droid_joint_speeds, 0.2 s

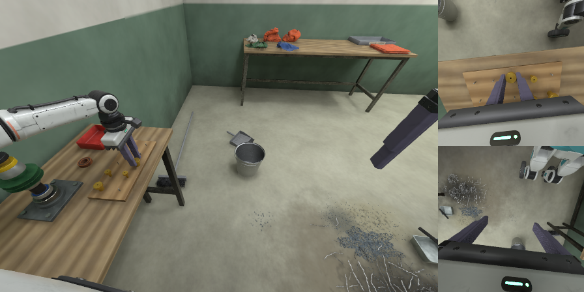R joints 132 59 -108 106 -65 102 -134, 400 -300 325, 0 0 -100, 0 100 0, 128. L joints 79 60 -92 76 88 -78 114, 506 441 49, 0 0 -100, -99 -15 0, 30. Torso joints 377. Base. Camera 150 17 549, 70 15 -70, 21 -98 0

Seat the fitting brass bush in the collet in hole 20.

[0.01, 0.00, 0.00, 0.00, 0.00, 0.01, 0.00, 0.00, 0.42, 0.07, -0.23, 0.12, 0.15, -0.17, 0.03, 1.00, -0.002, 0.000, 0.000, 0.00]
